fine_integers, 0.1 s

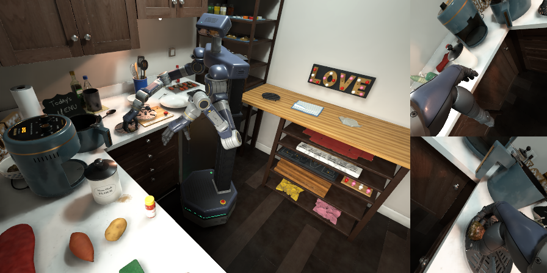R 581 -18 23, 2 1 -100, 85 53 2, 42, tips 16 15 125, 24 73 126, 6 71 125, -10 43 58, -22 42 52. L 331 414 210, 0 0 -100, -100 0 0, 96, tips 15 12 123, 21 -106 124, 4 -106 125, -13 -107 122, -28 -104 102. Base. Camera 439 1274 818, -23 -79 -56, -97 25 5
58122,-1764,2315,15113,27351,270,4151,1606,1508,12459,2376,7255,12573,626,7063,12456,-1039,4264,5758,-2165,4160,5213,33148,41408,21006,22193,-22200,-2,9600,1504,1205,12307,2109,-10568,12423,398,-10621,12530,-1253,-10688,12155,-2813,-10437,10222,0,0,0

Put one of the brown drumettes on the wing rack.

58238,-1817,3242,15113,27362,251,4991,1406,1008,12459,2378,7449,12574,625,7642,12557,-1056,4277,5697,-2121,4162,5213,33176,41400,20999,22202,-22212,-6,9600,1504,1205,12307,2109,-10568,12423,398,-10621,12530,-1253,-10688,12155,-2813,-10437,10222,-1,4,-2
